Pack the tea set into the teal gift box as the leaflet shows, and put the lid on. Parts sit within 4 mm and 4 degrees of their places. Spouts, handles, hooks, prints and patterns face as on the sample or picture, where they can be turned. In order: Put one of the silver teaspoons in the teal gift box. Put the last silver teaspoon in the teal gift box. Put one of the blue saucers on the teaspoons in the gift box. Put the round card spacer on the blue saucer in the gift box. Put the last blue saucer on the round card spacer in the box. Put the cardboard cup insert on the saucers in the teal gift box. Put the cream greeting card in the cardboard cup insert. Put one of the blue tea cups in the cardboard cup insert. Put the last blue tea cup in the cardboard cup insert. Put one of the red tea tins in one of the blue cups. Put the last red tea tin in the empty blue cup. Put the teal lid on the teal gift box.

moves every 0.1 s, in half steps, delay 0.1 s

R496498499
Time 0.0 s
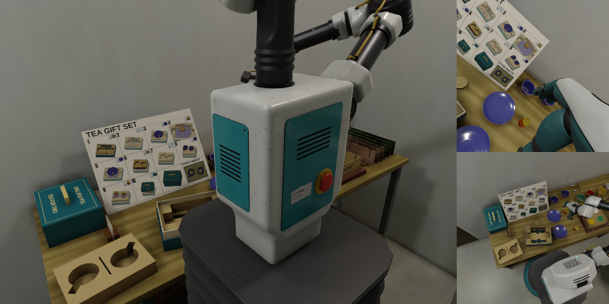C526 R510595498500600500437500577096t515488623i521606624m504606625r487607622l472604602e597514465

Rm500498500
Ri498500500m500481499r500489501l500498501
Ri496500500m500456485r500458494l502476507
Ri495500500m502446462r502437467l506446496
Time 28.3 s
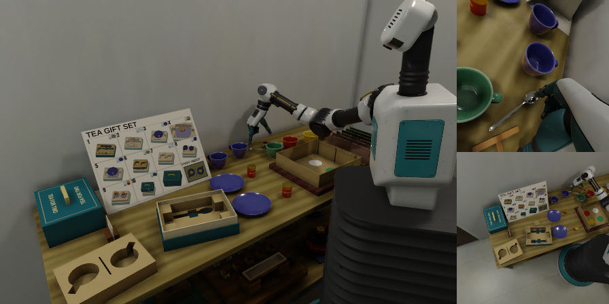C526 R528656606522597510413525458072t515487623i516605624m506544574r490541566l479539559e592621559

R501482498502530494500t500514501i499488501
R501478498502538494500t500515501i500488500
R499478498502538494500i500492498
R501480498502538494500i500490488
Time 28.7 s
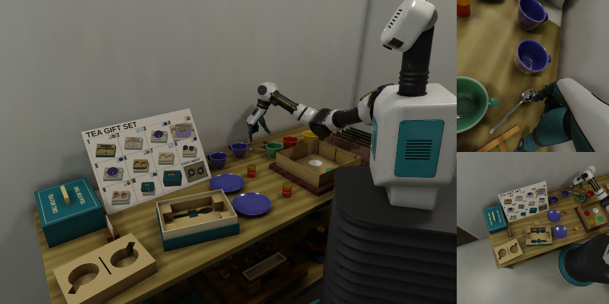C526 R528654606526596507408527474053t515499626i515592626m506544574r490541566l479539559e592622559

R499480496501538496500t500501497i501488483
R499480496501538496500t500506493i501490485
R499480496501538498500t501511484i501491493
R500480494501538498500t500510485i501490499
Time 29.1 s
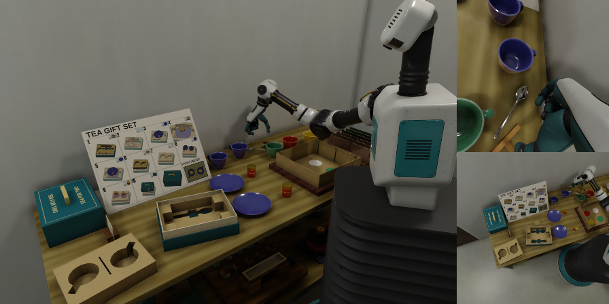C526 R528650605531595500405531500039t516507622i516578609m506544574r490541566l479539559e592623558

R498482491501538498500t500509489i501488500
R497486489500538500500t500509496i501490500
R496492486501538502500t501511499i500495500
R495500488501538502500t501509500i500497500
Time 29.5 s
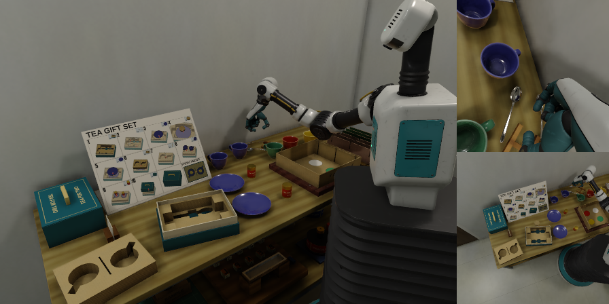C526 R527647604530595491408531525019t516520607i517565608m506544574r490541566l479539559e592624557

R497506489501538502500t501507500i500498500
R498512491501538502500t500498499i500497499
R500512494503538503500t500499498i501495498m500500498r500500498l500500499
R502512494503538505500t500502500i500499500m500500501r500499500l500500501
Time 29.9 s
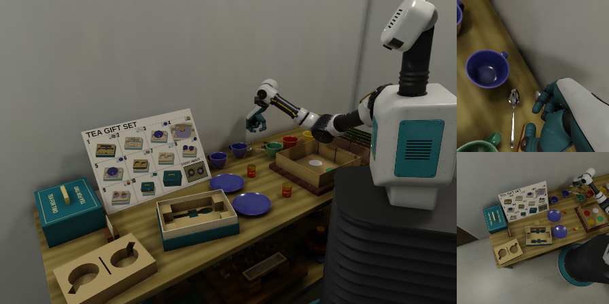C526 R526649602525596485418529549008t517529607i518562608m506544574r490541566l479539559e594627556

R502512494505536506500m500500501
R503514497505536506500t501504501i500502501
R501514496507538506500t500501499i500499499
R502512494507538506500t500502500i500501500
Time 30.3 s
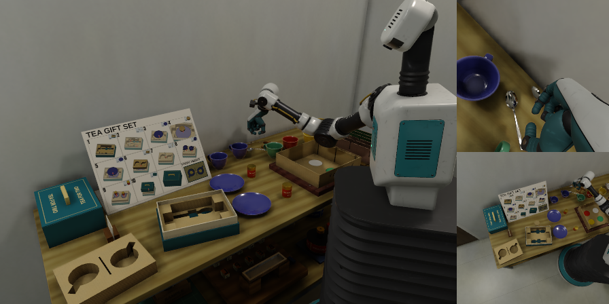C526 R525652601517597482433525570006t517531607i518561608m506543574r490540566l479539560e596631553

R502512494509536505500t500501500
R503512497509536505500i500501500
R503514497509536505500
R504512495511536505500
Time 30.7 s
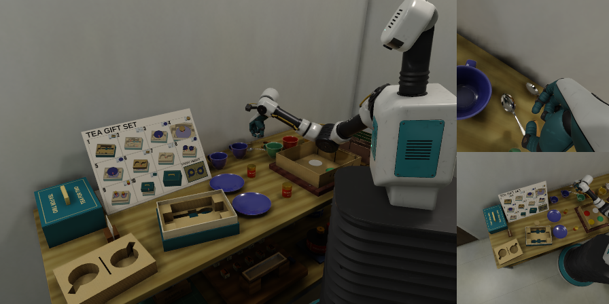C526 R525656601509598484453519586005t517533607i518561608m506544574r490540566l479539560e597636550

R502512494513536504500
R502512494513536504500
R502512494514536502500
R503512497516536503500
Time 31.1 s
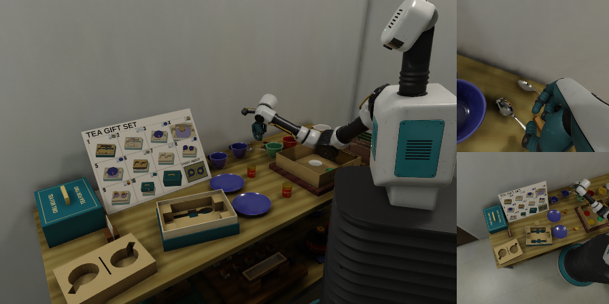C526 R525659601502600490476510597005t517533606i518561608m506544574r490540566l479539560e595640544

R501512496515532500500
R501506496510520501500
R501500496
hold
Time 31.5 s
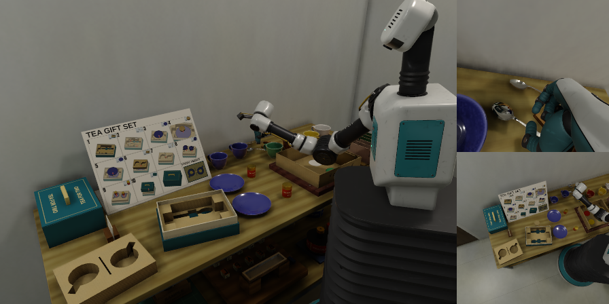C526 R525662600500600499497501600005t517533606i518561608m506544574r490540566l479539560e591643538

hold
hold
R501514498
R501530498501500498500
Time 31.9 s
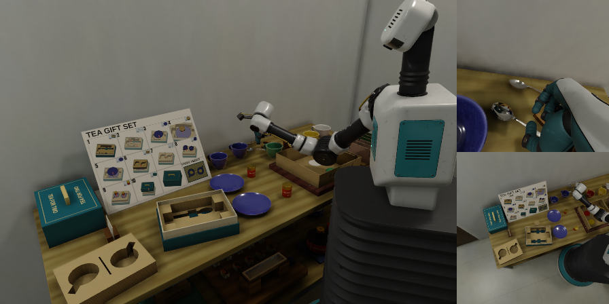C526 R525662601499600500498500600005t517533606i518561608m506544574r490540566l479539560e591644538

R502538499
R501530498
R501524498
R501518498500498500500
